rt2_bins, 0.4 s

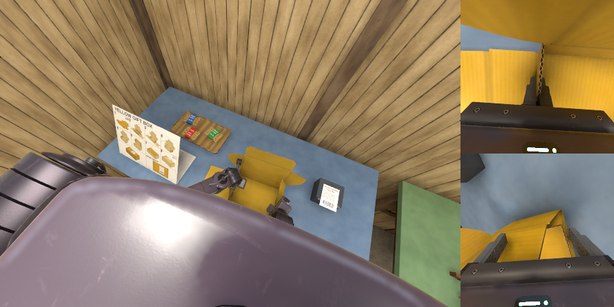R 323 -113 96, 44 -3 -90, -86 28 -43, 110. L 396 108 17, 25 0 -97, -1 -100 0, 3. Base. Camera 111 25 878, 45 18 -88, 38 -93 0

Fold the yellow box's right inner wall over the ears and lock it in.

0 132 135 127 131 134 162 0 128 128 128 128 128 128 255 128 128 128
